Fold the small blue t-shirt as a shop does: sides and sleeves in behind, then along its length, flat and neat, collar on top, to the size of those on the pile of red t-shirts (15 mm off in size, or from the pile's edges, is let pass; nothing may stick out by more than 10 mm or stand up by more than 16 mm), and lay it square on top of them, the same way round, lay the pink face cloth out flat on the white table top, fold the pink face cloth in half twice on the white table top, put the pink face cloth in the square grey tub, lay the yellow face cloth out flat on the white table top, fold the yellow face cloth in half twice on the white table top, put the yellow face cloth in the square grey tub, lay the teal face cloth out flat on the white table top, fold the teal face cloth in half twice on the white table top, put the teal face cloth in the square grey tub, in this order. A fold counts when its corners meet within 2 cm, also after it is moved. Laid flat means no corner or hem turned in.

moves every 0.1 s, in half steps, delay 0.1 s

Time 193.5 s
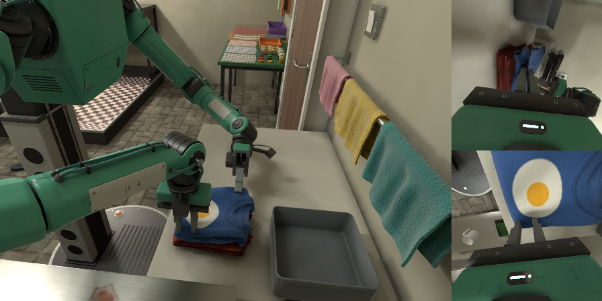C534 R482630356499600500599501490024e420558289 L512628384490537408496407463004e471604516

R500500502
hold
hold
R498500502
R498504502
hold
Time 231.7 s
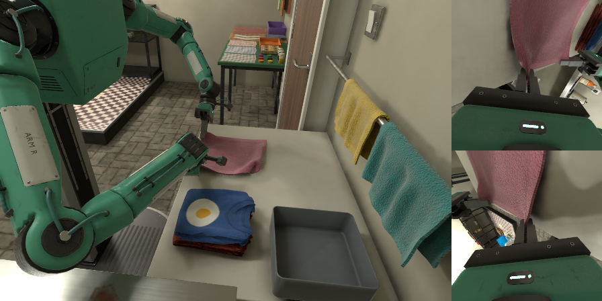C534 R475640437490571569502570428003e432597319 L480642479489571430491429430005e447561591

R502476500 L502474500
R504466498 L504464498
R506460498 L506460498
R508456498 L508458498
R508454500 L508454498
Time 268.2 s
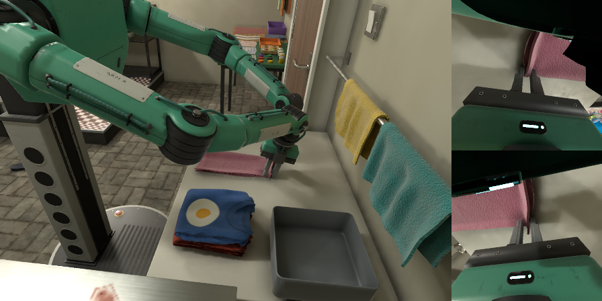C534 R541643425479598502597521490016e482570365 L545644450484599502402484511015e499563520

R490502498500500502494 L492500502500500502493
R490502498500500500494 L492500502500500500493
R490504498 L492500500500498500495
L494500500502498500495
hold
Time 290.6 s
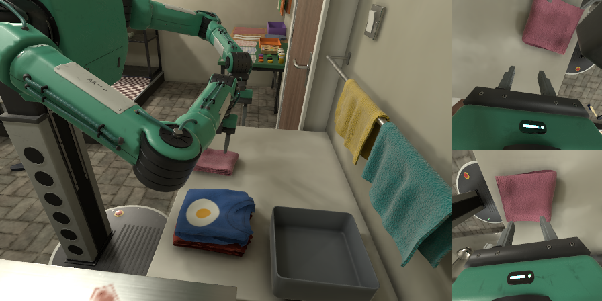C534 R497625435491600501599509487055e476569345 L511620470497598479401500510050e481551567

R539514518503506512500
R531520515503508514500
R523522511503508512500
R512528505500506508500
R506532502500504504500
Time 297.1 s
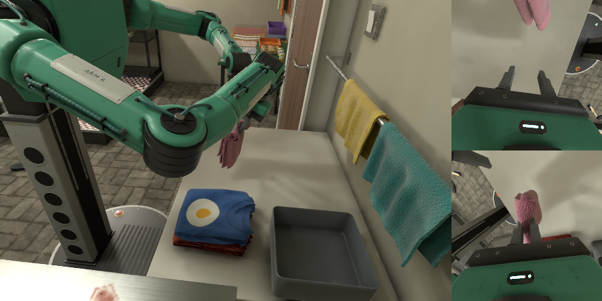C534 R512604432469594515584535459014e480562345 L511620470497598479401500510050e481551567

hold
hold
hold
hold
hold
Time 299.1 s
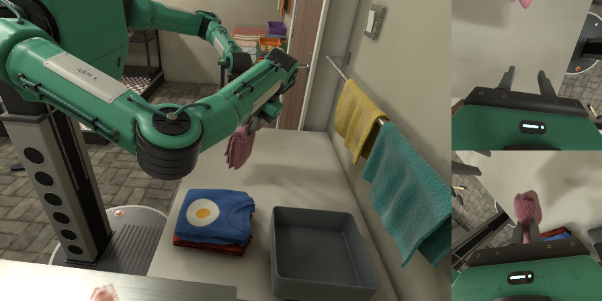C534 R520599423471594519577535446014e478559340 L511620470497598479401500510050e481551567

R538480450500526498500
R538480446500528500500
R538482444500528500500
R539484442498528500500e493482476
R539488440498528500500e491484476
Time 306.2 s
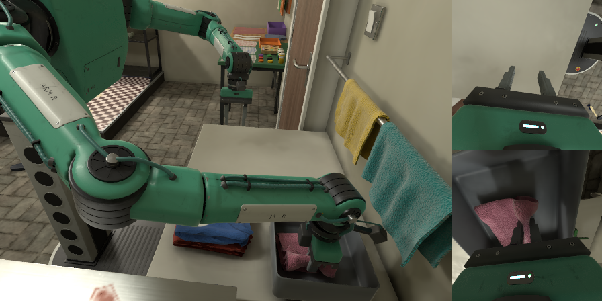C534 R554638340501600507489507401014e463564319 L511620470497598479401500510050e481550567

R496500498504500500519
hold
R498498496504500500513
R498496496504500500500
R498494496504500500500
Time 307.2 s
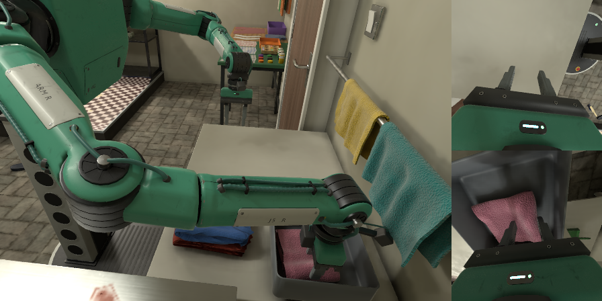C534 R553634338501599512490512401046e461563317 L511620469497598479401500510050e481550567

R496464500
R496460502498500500500
R494460502e502478492
R494460502498500500500
R492462504498500500500
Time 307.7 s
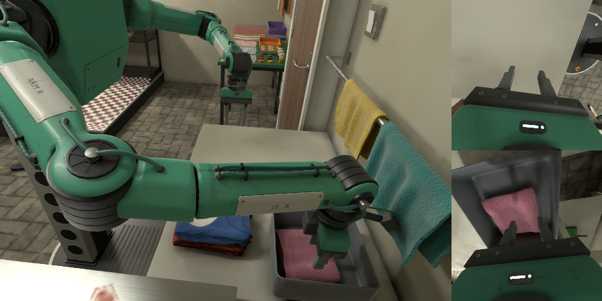C534 R553624338501599510490511401046e461559315 L511620469497598479401500510050e481551567

R492462510498500500500
R491464514498500500500
R489468519498500500500
R489470521
R489472523498500500500
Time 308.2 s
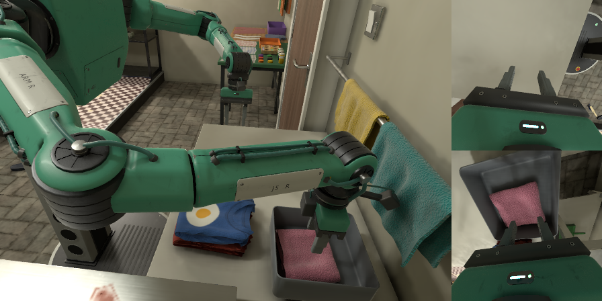C534 R551616341501600508490508401046e460555312 L511620470497598479401500510050e481551567

R489474525
R489478523498500502500
R491480520
R493488514498500500500
hold
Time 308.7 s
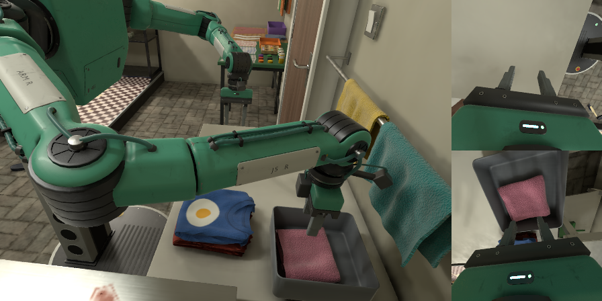C534 R549610347500600507490507401046e460554311 L511620470497598479401500510050e481551567

hold
hold
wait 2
R498500500
hold
hold
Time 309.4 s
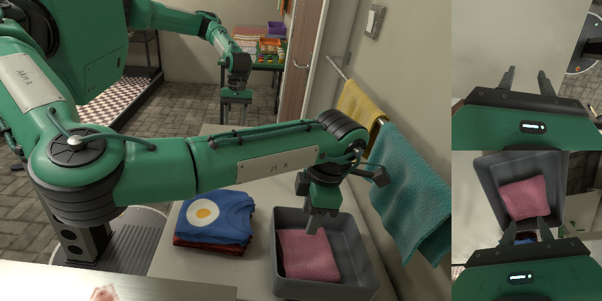C534 R548610347500600506489506401046e460553311 L511620470497598479401500510050e481551567

hold
R502494504502498494500 L508494498496496496500
R504490510503496488500 L518490493490494494500
R505488512503494484500 L524486489486490495500
R507488514503492482500 L527484487484488495500
R509486516503492480500 L531482487482488493500
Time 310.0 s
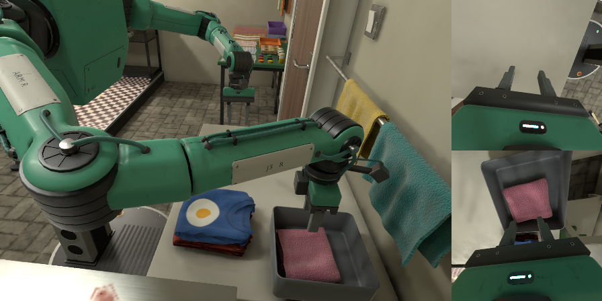C534 R549609348506600508492508401046e458554310 L514619468500597474400502507050e480551568

R511484518505490478500 L535480484480488491500
R511484520505490474500 L539478484478486491500
R511484520505490472500 L543476482476484491500
R511482522505488472500 L545476480474482491500
R513480521507488472500e481502487 L547476478471482489500
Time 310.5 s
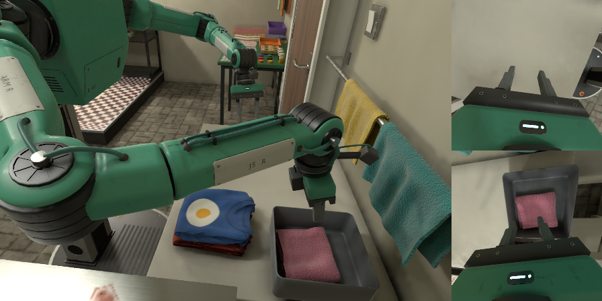C534 R552606352525596512502512401046e453555306 L524614464510590458401509494050e477553571

R515480523507488470500 L549476480471480489500
R513480523507488468500 L551474480471480487500
R513480523507488468500 L551472478471480487500
R513480525507486468500 L551472476469480487500
R515478525506486466500 L551472476469480489500
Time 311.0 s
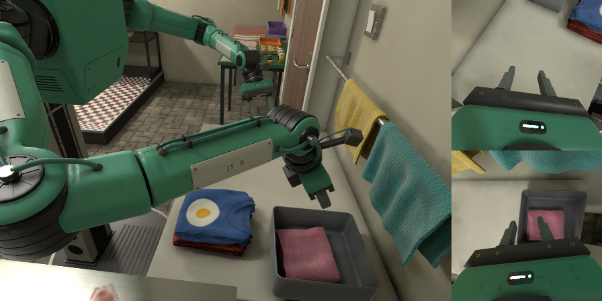C534 R557601359550584522519515403046e446557302 L538607458529574439405514472050e475557571

R515478523506488466500 L551474478469482489500e503520488
R515480523507488468500 L551472478471482487500e503526484
R513480523507486468500 L551472478471480487500e501536480
R513480523507486468500 L549474478471480489500
R513482523507488470500 L547474478471482489500
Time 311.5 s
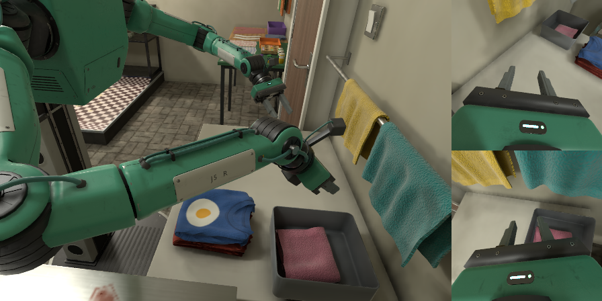C534 R561596365569564534534512407046e441561300 L553600451547552428413513452050e475564568

R513482521507490472500 L545476480473482489500
R511482522505490472500 L543478480475482489500
R511482520505490474500 L539478482476484491500
R509484518505490476500 L537478484478486491500
R509486516505492478500 L533482486480486491500
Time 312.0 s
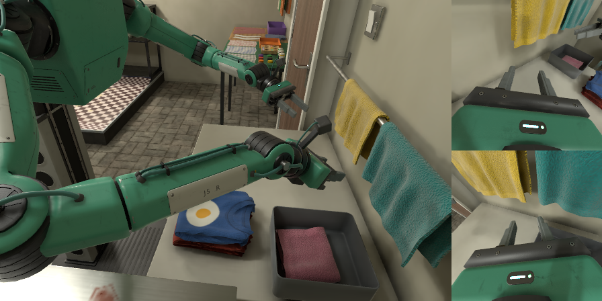C534 R565592370579543544546506412046e439566301 L565595446562530427423506437050e473579559

R507488516503492480505 L529484487482486493500
R505488516503492482500 L526486489486488495500
R505488512503494486500 L520486491488492495500
R502494508502498492500 L510492496
L502496500
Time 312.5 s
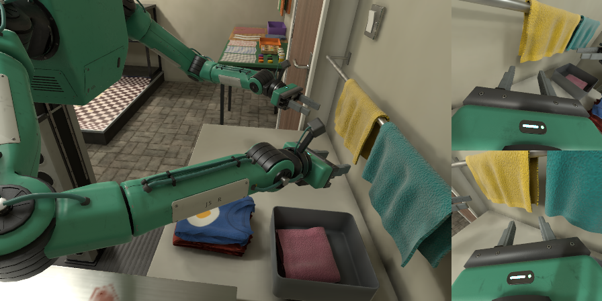C534 R567589374582527551553501415051e440566301 L573591442571515431430500429050e471592548

hold
hold
hold
L498498500
R500498504 L502498496
R506500510e516490505 L508500492
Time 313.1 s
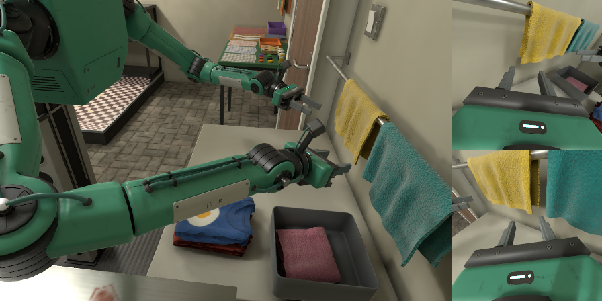C534 R568589374582526551553500415051e440566302 L574591442571514431430500428050e471592547

R513500513e523492511 L513502483
R519502515e527498517 L519502479
R519504517e527502519 L523500475
R521504519e527502521 L523500475
R519502517e525502519 L519502477
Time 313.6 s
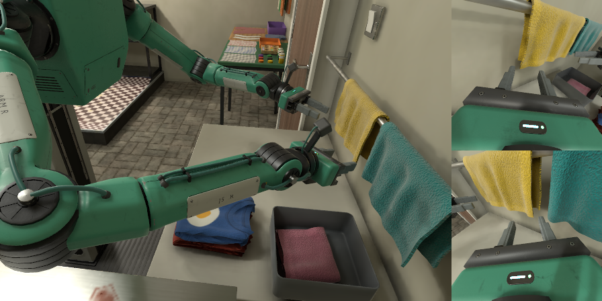C534 R572590377582526551553500415051e445566304 L579591437571514431430500428050e475591542

R515502513e523500517 L517502483
R508500510e517500511 L510502490
Re510498508 L504498496
L498496500
hold
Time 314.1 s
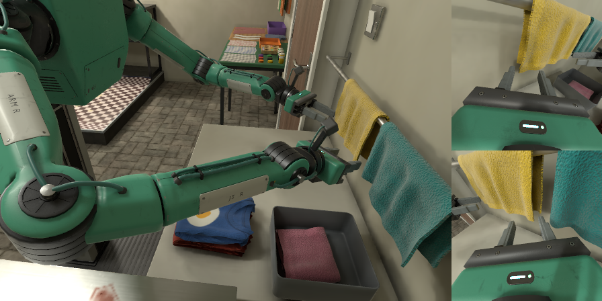C534 R576591379582526551553500415051e449566307 L582592433571514431430500428050e478590537

hold
hold
hold
R496498504 L498498502
hold
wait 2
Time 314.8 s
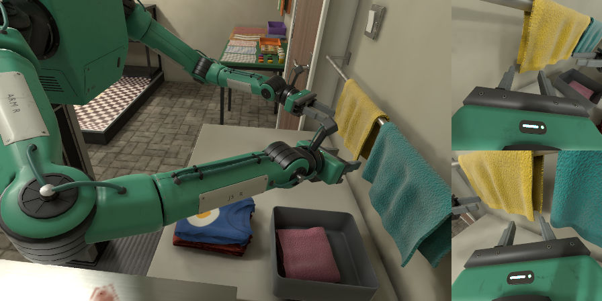C534 R576591379582526551553500415051e448566307 L582592433571514431430500428050e478590538

R502498508 L502500498
R509500512 L508500492
R513502513 L511500487
R517502513 L513500485
R519502515 L513502485500498500500
R517502517 L513500485
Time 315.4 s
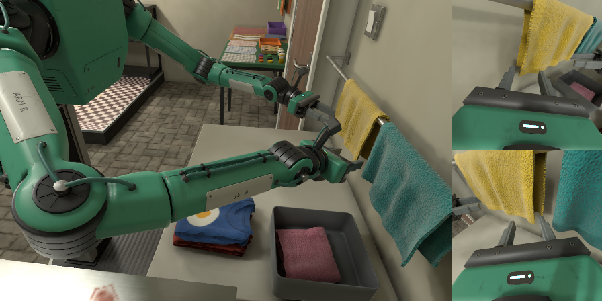C534 R579592382582526551553500415051e452566310 L585593431571514431430500428050e480589535

R513502513 L511502487
R511500512 L510500490
hold
R498498504
hold
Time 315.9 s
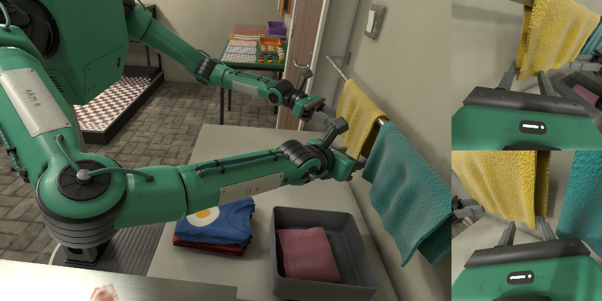C534 R583593384582526551553500415051e456565313 L588593428571514431431500428050e482588530

hold
L498498500
hold
R496498504500500500490 L498496500500500500492
hold
hold
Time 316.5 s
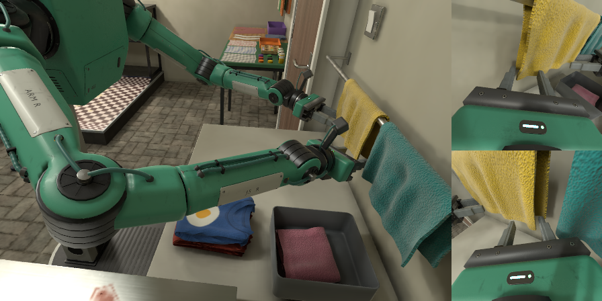C534 R583593384582526551553500415048e456565313 L588593428571514431431500428042e482588530

hold
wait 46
R496496502500500500490 L496498500500500500490
hold
hold
L498498502
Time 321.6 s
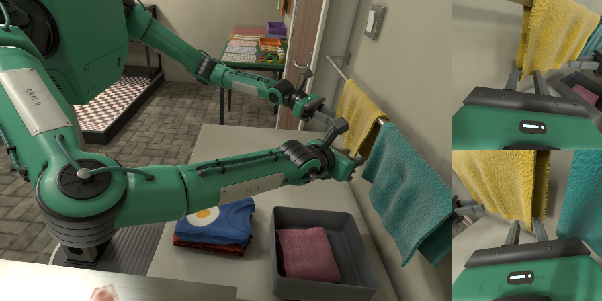C534 R583593384582526551553500415031e456565313 L588593428571514432431500428032e482588530

R496496504500500500491 L498498502498500500490
hold
hold
hold
R496496502500500500491 L498498500500500500491
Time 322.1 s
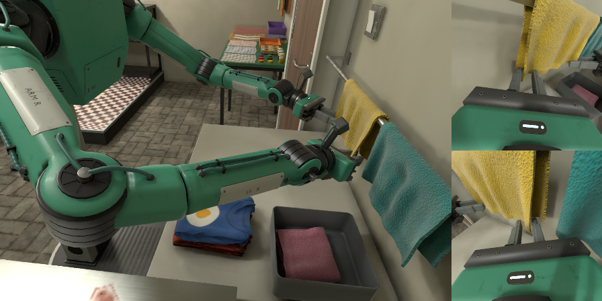C534 R583593384582526551553500415022e456565313 L588593428571514431431499428022e482588530

hold
hold
R494498504
R494498504500500498494 L496498502500500500487
R496498504500500498494
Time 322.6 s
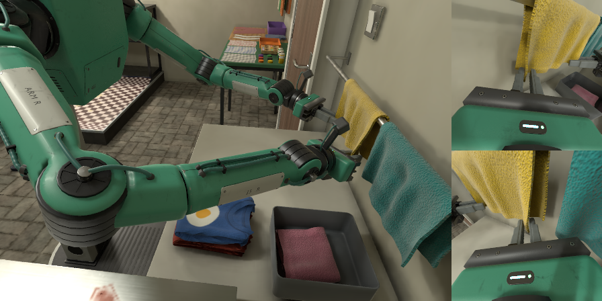C534 R583593384582526551553501415013e456564313 L588593428571514431431499428013e482588530

hold
R496496504
hold
hold
hold
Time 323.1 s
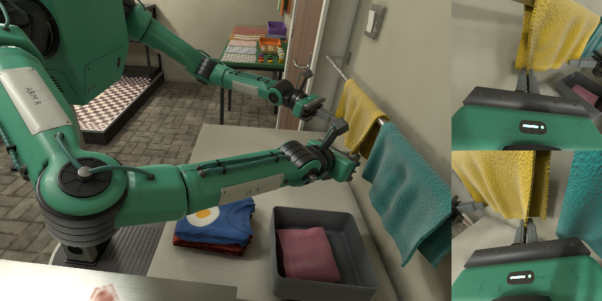C534 R583593384582526551553500415004e456564313 L588593428571514431431499428003e482588530

hold
hold
hold
hold
hold
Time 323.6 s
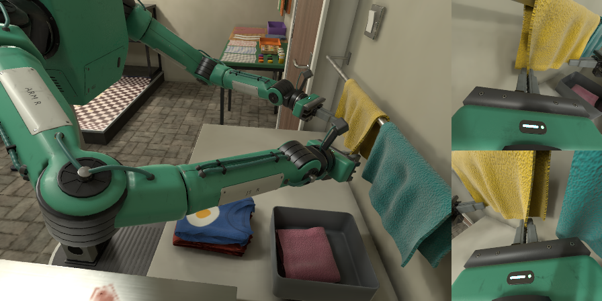C534 R583593384582526551553500415004e456564313 L588593428571514431431499428003e482588530

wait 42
R494496504
hold
R494496504
hold
hold
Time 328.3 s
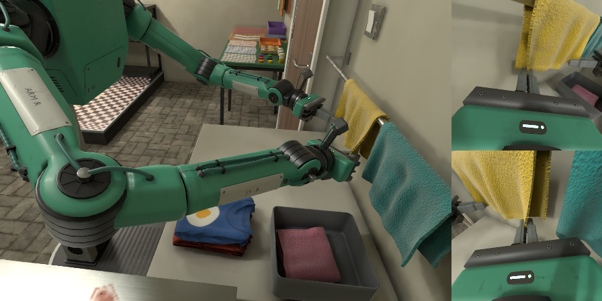C534 R583593384582526551553500415004e456565313 L588593428571514431431499428003e482588530

R484496505500500506500 L486496501500500504500
R474496507500500510500 L476496503502500508500
R466494508501500512500 L466494506503500512500
R464490508501500514500 L462494506501502514500
R460490508501500516500 L460492506501500516500
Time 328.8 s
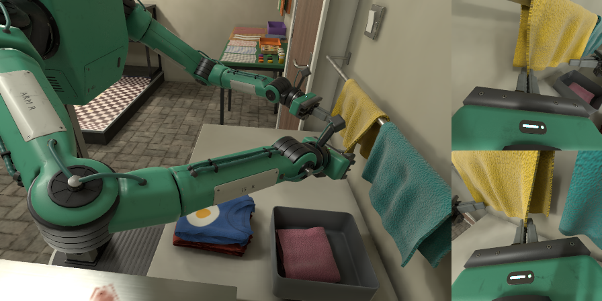C534 R580593385581529551553503415004e453567311 L586593428571518432431497428003e480589532

R458490510501500518500 L460490508501500518500
R458486510503500520500 L458486508501500522500
R458480512503500522500 L458482508501502524500
R458474512503498526500 L458476510503502526500
R458468512503498528500 L458470512503502528500
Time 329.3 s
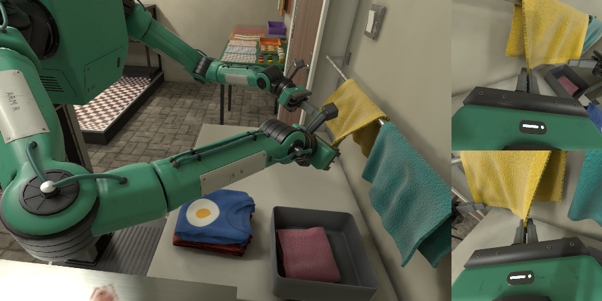C534 R569589387574543552551514415004e450565307 L574590430566532432432485428003e479589538

R458462512503498528500 L459464514501502530500e517464523
R457460514503498528500 L459460514501502530500e519460521
R457458516503498530500 L457460516501502530500
R457458518503498530500 L455460516503502530500
R455460518503498528500 L455460520501502530500
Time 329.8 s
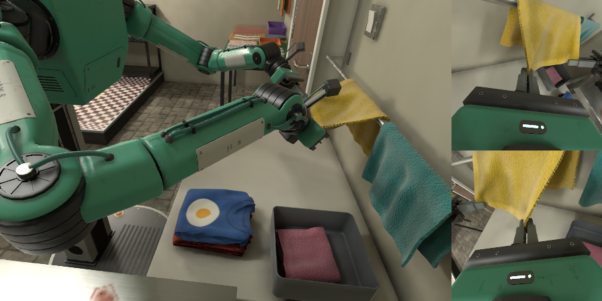C534 R558580390560558555547530417004e450556304 L564582433554549432437470428003e482580544

R455460520503498526500 L455460520501502528500
R455460522503500524500 L455462522501502526500
R455460524503500524500 L455460524501500526500
R457462524503498524500 L455462526501500526500
R457464526503498524500 L455462528501502526500
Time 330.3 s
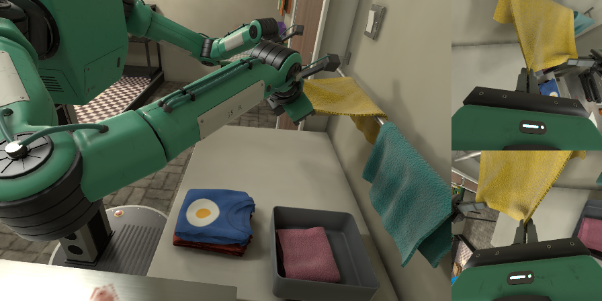C534 R547570395545569557539542418004e452550304 L552572439539562432446456428003e484573549

R459466528505498522500 L457466528501502524500
R459470528505500522500 L459470526501502522500
R461472526503500518500e514482507 L459472528501502520500
R463474526503498516500e512480505 L461474528501500518500
R465476526503498514500e512486507 L463478526501500516500
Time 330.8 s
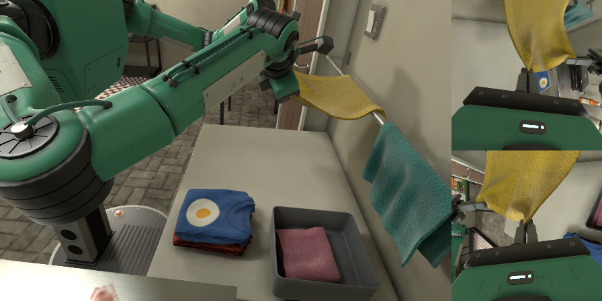C534 R537563401531574559531551420004e456545305 L543564445526569433454448428003e484567554

R467480524503498514500 L467478526501500514500
R469484521503500512500 L471482523499502512500
R473484521502500510500 L473484521499502512500
R477486519500498508500 L477488519500500510500
R481488517500498508500 L481488517500500508500
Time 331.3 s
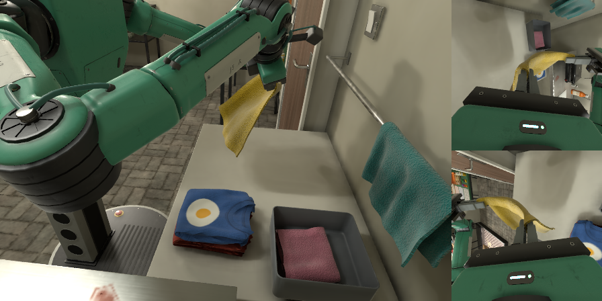C534 R528558408521576561524557421004e458542307 L534559453515572433462442428003e483565558

R486494511 L486492511
R494496502 L494496504500500502500
L498500500
hold
hold
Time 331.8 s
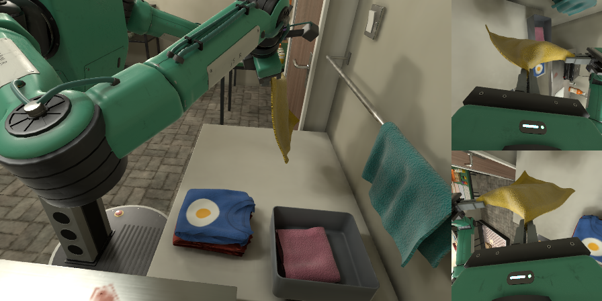C534 R526557410517577562523558422004e459542308 L531558455513573433464441428003e482564560

hold
R498500498
R500500498
hold
hold
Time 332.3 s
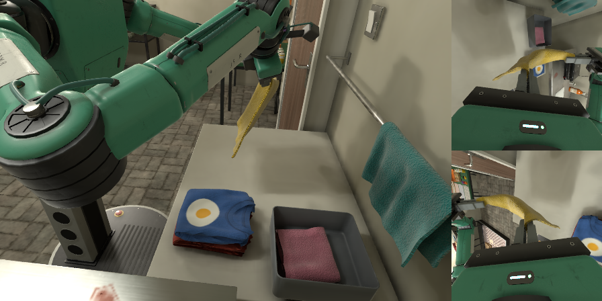C534 R526557410517577562523558422004e459542307 L531558455513573433464441428003e482564560

hold
hold
hold
hold
hold
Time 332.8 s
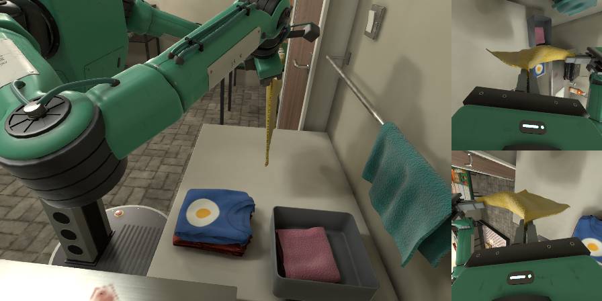C534 R526557410517577562523558422004e459542307 L531558455513573433464441428003e482564560

hold
hold
hold
hold
hold
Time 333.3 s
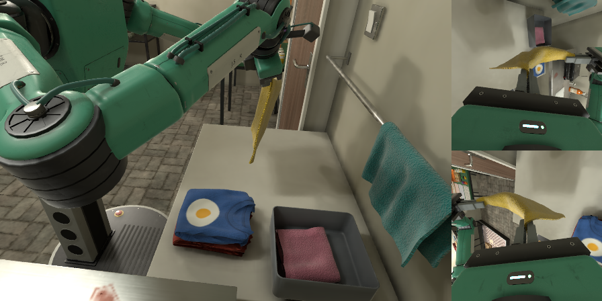C534 R526557410517577562523558422004e459542307 L531558455513573433464441428003e482564560

hold
hold
hold
hold
hold
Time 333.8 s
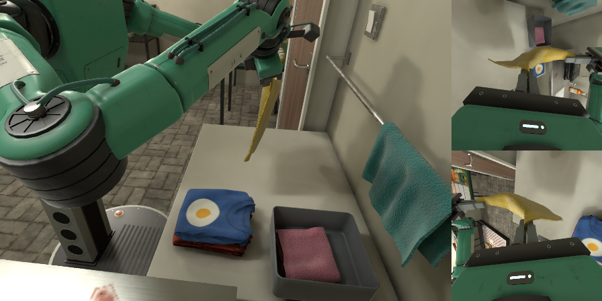C534 R526557410517577562523558422004e459542307 L531558455513573433464441428003e482564560

hold
hold
hold
hold
hold
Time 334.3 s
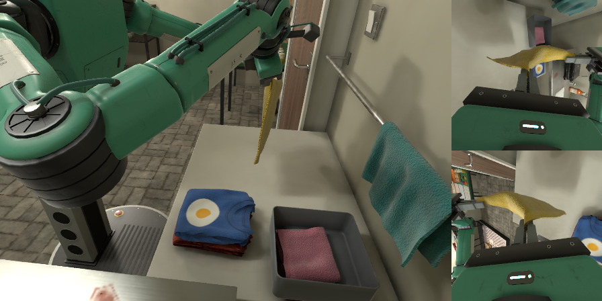C534 R526557410517577562523558422004e459542307 L531558455513573433464441428003e482564560

hold
hold
hold
hold
hold
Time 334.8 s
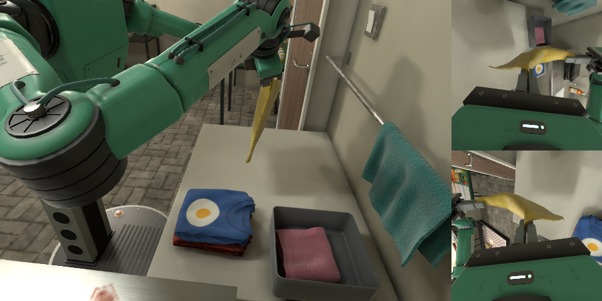C534 R526557410517577562523558422004e459542307 L531558455513573433464441428003e482564560

hold
hold
hold
hold
hold
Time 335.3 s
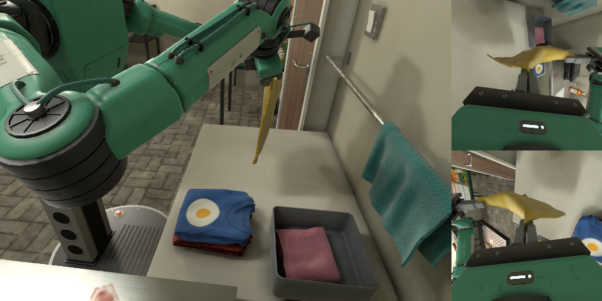C534 R526557410517577562523558422004e459542307 L531558455513573433464441428003e482564560

hold
hold
hold
hold
hold
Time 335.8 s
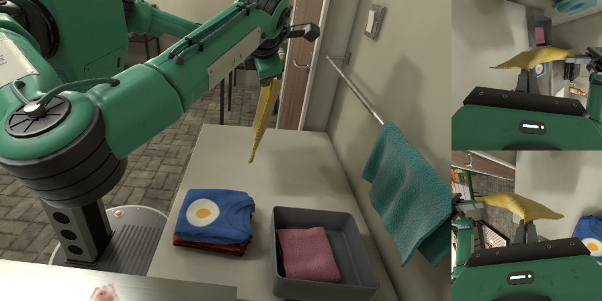C534 R526557410517577562523558422004e459542307 L531558455513573433464441428003e482564560

hold
hold
hold
hold
hold
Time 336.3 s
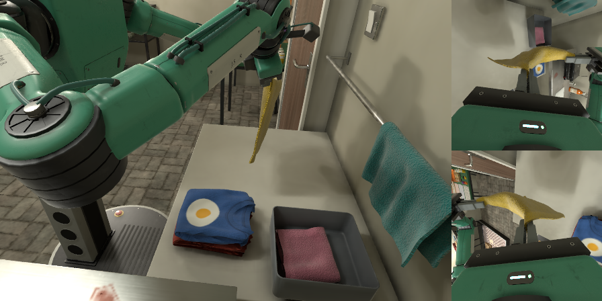C534 R526557410517577562523558422004e459542307 L531558455513573433464441428003e482564560

hold
hold
hold
hold
hold
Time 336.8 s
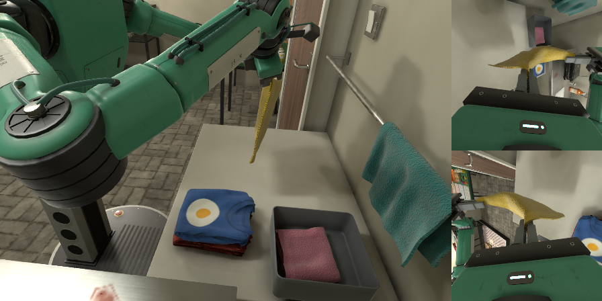C534 R526557410517577562523558422004e459542307 L531558455513573433464441428003e482564560

hold
hold
hold
hold
hold
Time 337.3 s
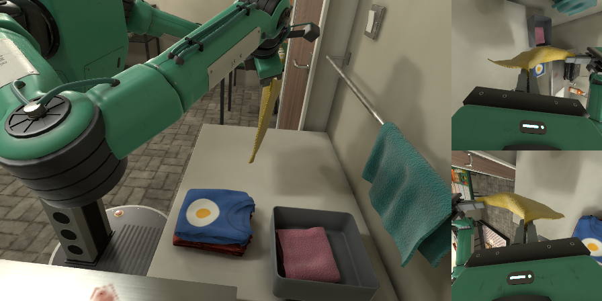C534 R526557410517577562523558422004e459542307 L531558455513573433464441428003e482564560

hold
R508504508502500502500 L508502508500500502500
R521508517502500504500 L521508517500500506500
R529512523500500506500 L529512523498500508500
R531514523500500506500 L529512525498500506500
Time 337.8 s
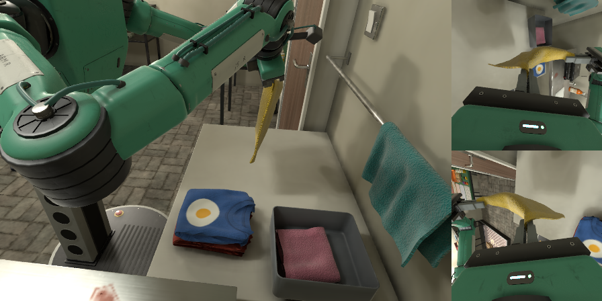C534 R528558411516576562522559422004e461543309 L533559456511574433465440428003e482564560

R529514523502500506500 L529512525500500506500
R529516521502500506500 L531512523500500506500
R533516521500500508500 L533516523500498508500
R537518522500500508500 L535518522500498508500e508494494
R539520522500502508500 L537520522500500508500
